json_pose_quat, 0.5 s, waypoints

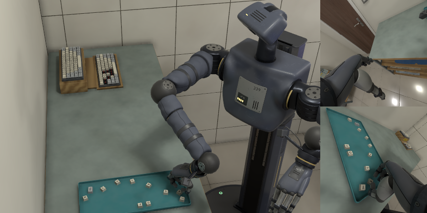R 497 -24 22, 1 0 -100, 3 -100 0, 8, tips 17 31 106, 18 64 107, 7 43 74, -10 41 66, -22 39 60. L 460 351 223, 0 0 -100, -100 0 0, 96, tips 15 12 123, 21 -106 124, 4 -106 125, -13 -107 122, -28 -104 102. Base. Camera 1396 694 1284, -59 -54 -61, -68 74 1
{"right": {"position": [0.497, -0.024, 0.022], "rotation": [0.002, 1.000, 0.014, 0.003], "gripper": 0.008, "thumb": [0.017, 0.031, 0.106], "index": [0.018, 0.064, 0.107], "middle": [0.007, 0.043, 0.074], "ring": [-0.010, 0.041, 0.066], "little": [-0.022, 0.039, 0.060]}, "left": {"position": [0.460, 0.351, 0.223], "rotation": [0.000, 0.707, -0.707, 0.000], "gripper": 0.096, "thumb": [0.015, 0.012, 0.123], "index": [0.021, -0.106, 0.124], "middle": [0.004, -0.106, 0.125], "ring": [-0.013, -0.107, 0.122], "little": [-0.028, -0.104, 0.102]}, "base": [0.000, 0.000, 0.000]}

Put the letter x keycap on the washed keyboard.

{"right": {"position": [0.495, -0.026, 0.005], "thumb": [0.017, 0.031, 0.107], "index": [0.018, 0.063, 0.108], "middle": [0.007, 0.043, 0.075], "ring": [-0.010, 0.041, 0.065], "little": [-0.021, 0.039, 0.059]}}
